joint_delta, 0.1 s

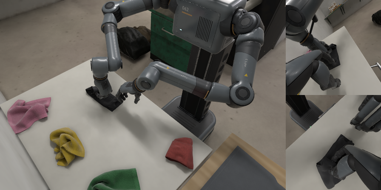R joints 62 51 -72 94 72 -86 -36, 568 -231 171, 2 -72 -69, -3 69 -72, 7, tips 17 37 123, 25 60 124, 6 60 124, -13 55 121. L joints 46 36 -54 107 63 -62 -6, 520 -48 202, 0 -1 -100, -28 96 -1, 43, tips 17 -17 124, 26 -76 125, 6 -77 125, -15 -77 121. Torso joints 638. Base. Camera 941 459 953, -48 -47 -74, -71 71 0

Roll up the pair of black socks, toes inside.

R519466461484474482509493t501509498i499495498m500498499r500500500 L500500500500500500500499t500500500i500500500m500500500r500500500 B500500500
